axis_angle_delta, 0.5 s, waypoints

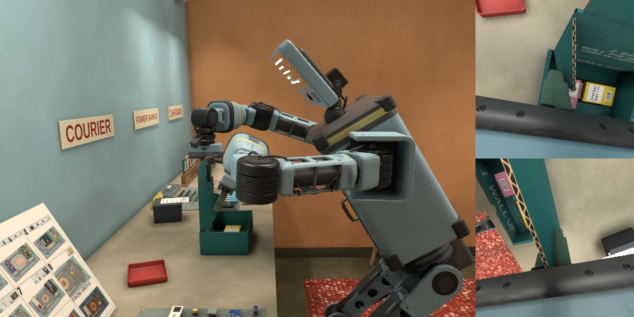R 559 -21 213, 1 1 -100, 100 0 1, 2. L 503 123 151, 46 -1 -89, 0 -100 1, 0. Base. Camera 298 1273 494, 11 -98 -16, -99 -11 -4

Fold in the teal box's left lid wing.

right position: 0.1 -0.1 -0.3; rotation: -0.02 0.16 -0.99 0.5; gripper: 0.0
left position: 2.6 -4.4 0.0; rotation: 0.11 -0.99 0.10 5.5
base: 0.0 0.0 0.0
